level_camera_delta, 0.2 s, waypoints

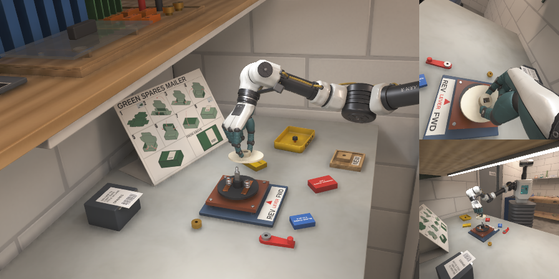R 56 599 1105, 9 99 -13, -69 -3 -72, 14, tips 15 26 124, 16 65 125, 7 45 62, -10 42 56, -22 42 51. Base. Camera 1620, -4 45 89, 100 8 0

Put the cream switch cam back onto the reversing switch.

R478503483500511500486t502517495i501483495m500500500r500500500l501500500 B500500500
